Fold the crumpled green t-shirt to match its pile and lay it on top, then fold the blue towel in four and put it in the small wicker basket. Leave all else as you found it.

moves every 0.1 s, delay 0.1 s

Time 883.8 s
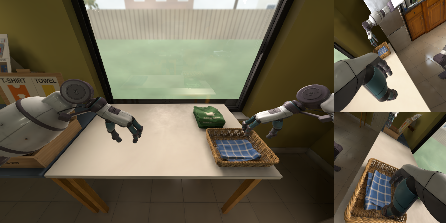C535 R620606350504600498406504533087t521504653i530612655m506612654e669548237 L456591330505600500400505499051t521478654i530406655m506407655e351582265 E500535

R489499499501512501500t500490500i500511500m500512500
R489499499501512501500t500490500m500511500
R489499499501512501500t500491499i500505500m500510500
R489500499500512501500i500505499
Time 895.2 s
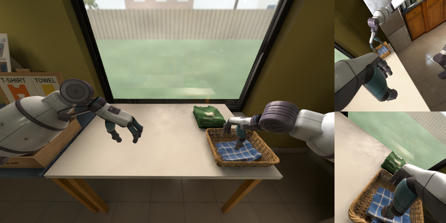C535 R583612346501600498492502600086t521505653i529611654m506611655e668552240 L456591330505600500400505499051t521478654i530406655m506407655e351581265 E500535

R489524500502495502500e499504502
R492523500501496501500
R494520500501497500500
R495519500501498500500
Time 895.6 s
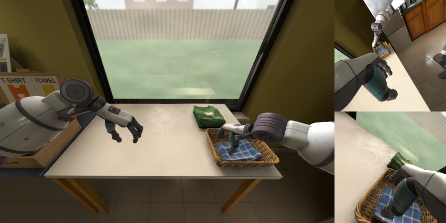C535 R580621346500600499487501599086t521505653i529611654m506611655e667553241 L456591330505600501400505499051t521478654i530406655m506407655e351582265 E500535

R497515500500498500500
R498510499500498500500
R499505499
hold
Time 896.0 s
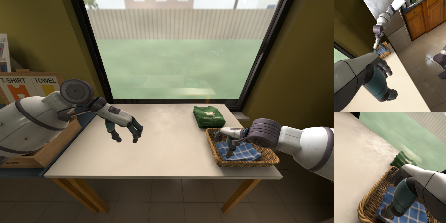C535 R578627346500600500484500599086t521505653i529611654m506611655e667556242 L456591330505600500400505499051t521478654i530406655m506407655e351582265 E500535

R500500500
hold
Ri500491500m500510500
Ri501488501m500514500
Ri503494502m500514499
Ri502494501m500514498
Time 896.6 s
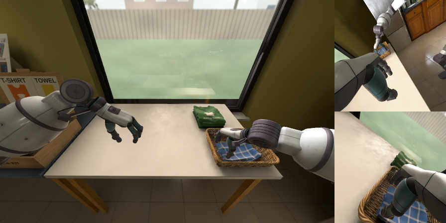C535 R578627346500600500484500599087t521505653i530602655m506622655e667556242 L456591330505600500400505499051t521478654i530406655m506407655e351582265 E500535

Ri501494501m500514497
Ri500494501m500514497
Ri500494501m500511498
Ri500494501m500507499
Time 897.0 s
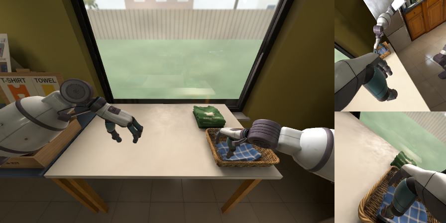C535 R578627346500600500484500599092t521505653i532597657m506639652e667556242 L456591330505600500400505499051t521478654i530406655m506407655e351582265 E500535

Ri499494501m500505500
Ri499494501m500505500
Ri499492500m500505500
Ri500490499m500505499
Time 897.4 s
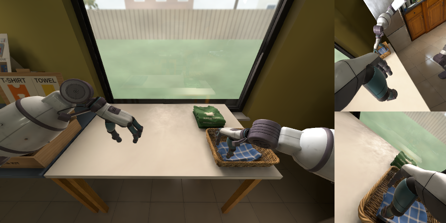C535 R578627346500600500484500599093t521505653i531589658m505647651e667556242 L456591330505600500400505499051t521478654i530406655m506407655e351582265 E500535

Ri500489498m500504499
Ri500490498
R500501500i499491498
R500503500i499492499
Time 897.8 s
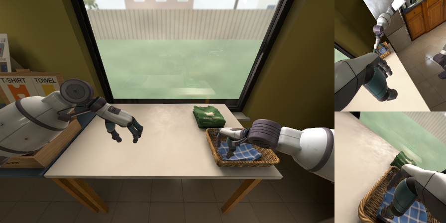C535 R578627346500600500484500599089t521505653i531578656m505651650e667556242 L456591330505600500400505499051t521478654i530406655m506407655e351582265 E500535

R500505500i499493499
R500507501
R500507501
R500507500
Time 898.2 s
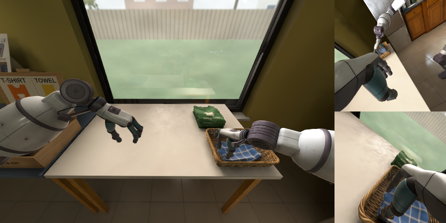C535 R579629346500600500484500599085t521505653i530569655m505651650e667557242 L456591330505600500400505499051t521478654i530406655m506407655e351582265 E500535

R500507500
R500506500
R500505500
R500504500
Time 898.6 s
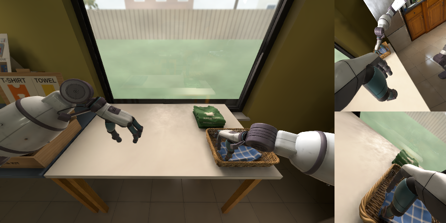C535 R578632346500600500484500599084t521505653i530568655m505651650e666558242 L456591330505600500400505499051t521478654i530406655m506407655e351582265 E500535

hold
hold
hold
R500501500
R500503500
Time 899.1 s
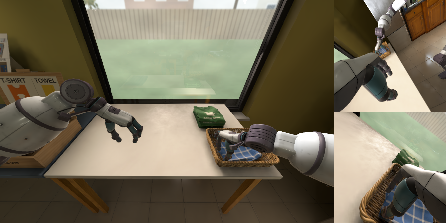C535 R578633346500600500484500599084t521505653i530568655m505651650e666558242 L456591330505600500400505499051t521478654i530406655m506407655e351582265 E500535

R500504501
R500505501
R500505500
R500505500
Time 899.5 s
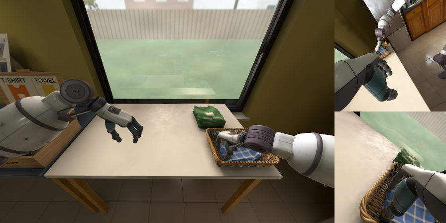C535 R578635347500600500484500599084t521505653i530568655m505651650e666559243 L456591330505600500400505499051t521478654i530406655m506407655e351582265 E500535

R500504500
R500503500
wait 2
Ri500506500
hold
